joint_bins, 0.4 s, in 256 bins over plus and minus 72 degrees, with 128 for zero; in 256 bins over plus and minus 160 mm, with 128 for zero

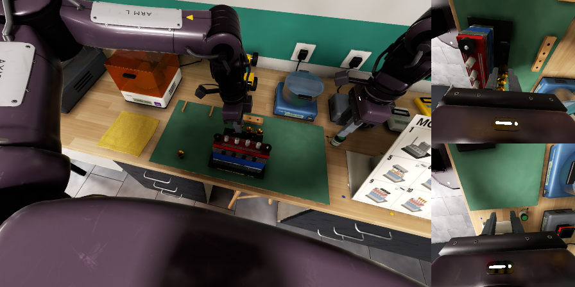R joints 131 44 -131 103 -74 25 -128, 490 -260 956, 0 0 -100, 100 0 0, 30. L joints 105 28 -103 104 -67 14 77, 461 24 908, 0 -23 -97, 100 -1 0, 21. Torso joints 659. Base. Camera 122 16 1354, 50 13 -86, 24 -97 0

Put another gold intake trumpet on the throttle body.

128 128 128 128 128 128 128 71 127 128 128 128 129 127 128 0 128 128 128 128
